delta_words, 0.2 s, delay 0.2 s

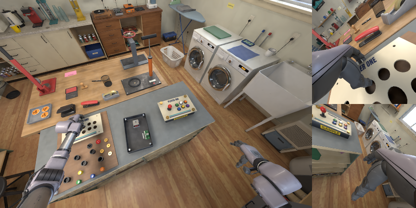R 459 661 81, 0 100 0, 20 0 98, 96, tips 15 -12 123, 26 105 124, 5 106 125, -16 106 122, -40 102 103. L -616 821 347, -3 100 7, 41 7 -91, 59, tips 14 -11 124, 24 -84 126, 5 -85 125, -12 -41 58, -27 -38 53. Base. Head 11 57. Camera 855, 0 84 54, 100 0 0

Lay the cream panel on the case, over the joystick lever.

R right 0 L left 1 up 4 tipaway 0 close 15t507446479i498530494m500528491r500499498l500499499 B500500500 E499500
